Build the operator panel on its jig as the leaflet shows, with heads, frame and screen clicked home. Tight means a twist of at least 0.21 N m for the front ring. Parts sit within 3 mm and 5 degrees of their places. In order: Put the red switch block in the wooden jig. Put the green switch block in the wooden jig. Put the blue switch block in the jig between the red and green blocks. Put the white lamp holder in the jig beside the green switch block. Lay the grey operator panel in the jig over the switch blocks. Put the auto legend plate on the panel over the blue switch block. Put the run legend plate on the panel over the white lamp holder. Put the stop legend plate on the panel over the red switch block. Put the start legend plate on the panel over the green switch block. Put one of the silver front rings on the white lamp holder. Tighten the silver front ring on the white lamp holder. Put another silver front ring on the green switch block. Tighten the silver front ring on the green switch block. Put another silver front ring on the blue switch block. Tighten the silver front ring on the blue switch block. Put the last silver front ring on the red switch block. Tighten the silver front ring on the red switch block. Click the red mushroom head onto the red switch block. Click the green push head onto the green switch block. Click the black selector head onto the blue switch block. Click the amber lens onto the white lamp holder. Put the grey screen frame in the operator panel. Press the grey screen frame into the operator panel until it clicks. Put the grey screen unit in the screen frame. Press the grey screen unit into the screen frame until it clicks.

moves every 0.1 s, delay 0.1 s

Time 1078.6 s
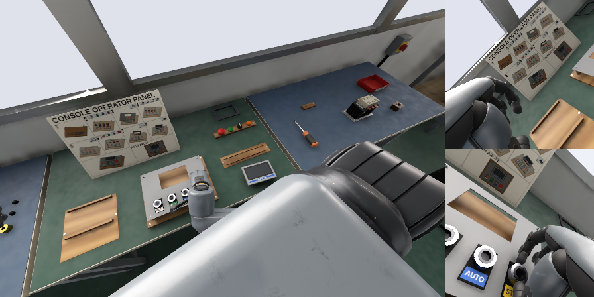C558 R473662307499600502478498597014t515525608i526567610m506545564r486542556e569617270 L366606258500600501513501401019t518479608i526430609m506456575r487460567e402512165 E467557

Rt500497500i500503500
Rt501499500m500499504r500499504
Rm500500506r500498506
R500500500t502501500m500500506r500498507
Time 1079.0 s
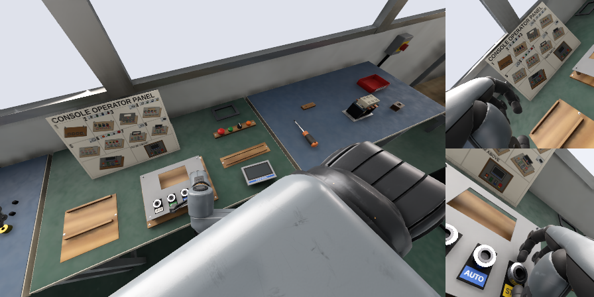C558 R472663306500600502478498598020t515521608i526570609m506545565r487542557e568617269 L366605258500600501513501401019t518479608i526430609m506456575r487460567e402512164 E467557

Rm500500506r500499505
Rm500499505r500500504
R501500500
hold
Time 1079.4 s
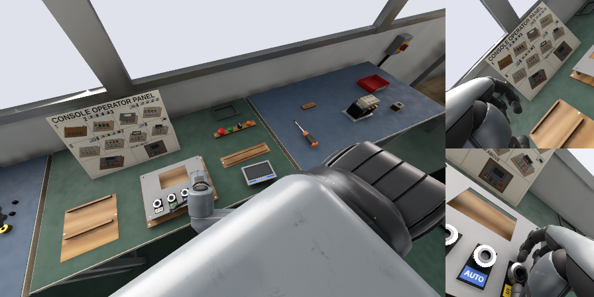C558 R473663306500600502478498598019t517522608i526571609m506544573r487540565e568617269 L366605258500600501513501401019t518479608i526430609m506456575r487460567e402512164 E467557

R500500500500493500500m500500501r500500501
R500500501499472500500
R500500502499453500500e539473548
R500500502499444501500
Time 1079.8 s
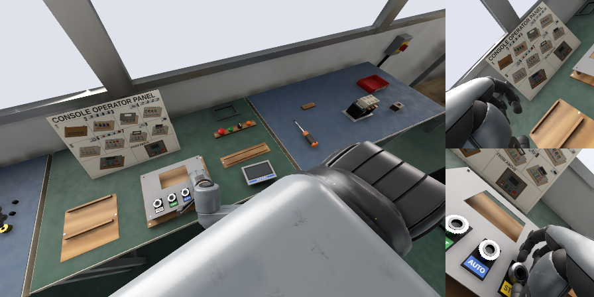C557 R473663307500600502452498588018t517522608i526571609m506544575r487540567e573615274 L366606258500600501513501401019t518479608i526430609m506456575r487460567e403512165 E467557

R499499502499442501500
R498499501499443501500e512449573
R497499500498445500500
R498499502498452500500
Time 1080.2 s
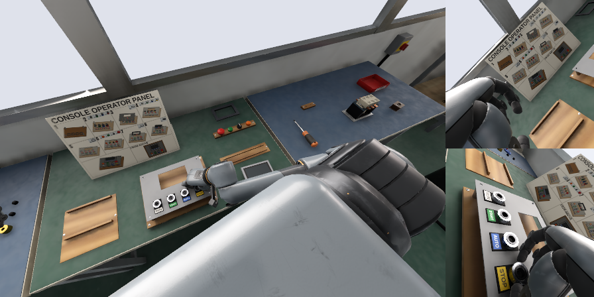C558 R471663306498600502402498521018t517522608i526571609m506544575r487540567e583597301 L366605258500600501513501401019t518479608i526430609m506456575r487460567e402512164 E467557

R498498502498458501500
R499499500498462500500
R500500501499465500500
R499499501499468500500
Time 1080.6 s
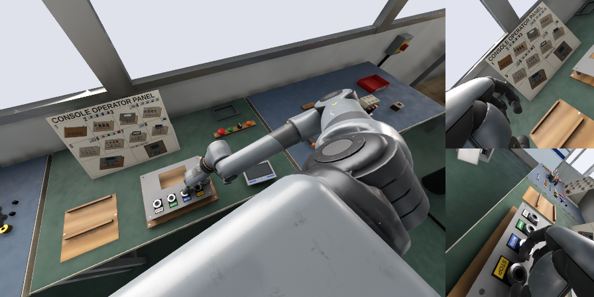C558 R471663306498600500408498460018t517522608i526570609m506544575r487540567e574576327 L366605258500600501513501401019t518479608i526430609m506456575r487460567e402512164 E467557

R499499501500468499500
R499500501500465499500e460480517
R499500499499462499500e473506505
R499499497498459499500t500502500i500497500
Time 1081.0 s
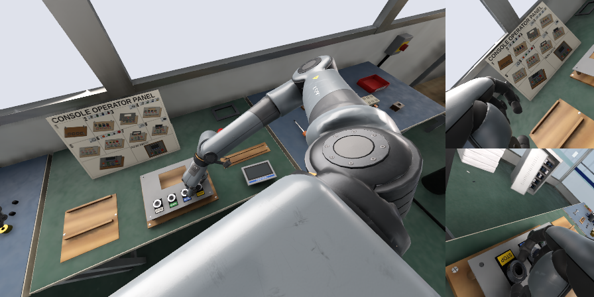C558 R472664306498600500439499421018t517522608i526571609m506544575r487540567e557562338 L366606258500600500513500401019t518479608i526430609m506456575r487460567e402512164 E467557

R500500497499452499500t500505500i499495500
R499500497499446499500i499495500
R499500498499443499500i500500499e449508499
R499500499500448499500t501500499i500497498
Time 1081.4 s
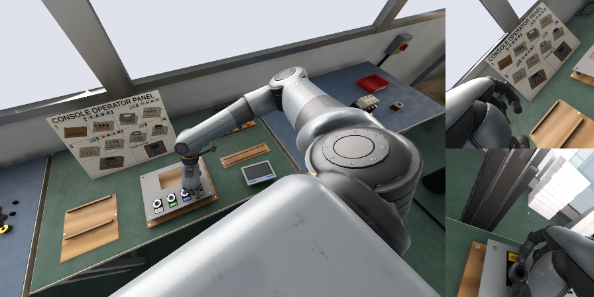C558 R471664305499600498508498400013t517526608i526568610m506544575r487540567e542568339 L366606258500600501513501401019t518479608i526430609m506456575r487460567e402512165 E467557

R500500500500485499500t501507496i499490495m500500498r500500498
R501500501500529499500t502513494i499483492m500500497r500500497e523497502
R502500502501552500500t502516493i499482491m500500497r500500497
R502500503501557500500t503517493i499482491m500500497r500500497
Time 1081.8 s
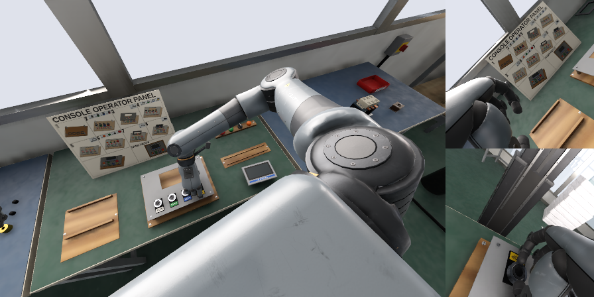C557 R472664305500600498509498400011t516527607i526566608m506544573r487540564e538569339 L366606258500600501513501401019t518479608i526430609m506456575r487460567e403512165 E467557

R501499503500552500500m500500497r500500497e543488499
R501500503500546500500m500500497r500500497
R501500503500543501500m500500497r500500497
R501500501500539501500t504515494i498483492m500500497e534503490
